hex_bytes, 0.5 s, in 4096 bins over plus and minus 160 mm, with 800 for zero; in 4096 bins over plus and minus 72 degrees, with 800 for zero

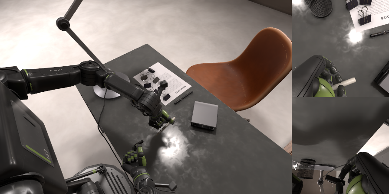R -87 668 292, -11 -21 97, -48 87 13, 1, tips 18 34 107, 19 55 108, 6 45 64, -10 42 57, -22 41 52. L 63 693 394, 69 70 -20, 54 -68 -50, 0, tips 18 -34 106, 19 -54 108, 7 -45 63, -10 -43 56, -22 -42 51. Camera 774, -5 78 62, 100 7 0

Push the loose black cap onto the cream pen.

87A73870A80D72E6F4FFF8008008008008008008008008008008008008008008006AE86079B79F804791FFF800800800800800800800800800800800800800800800
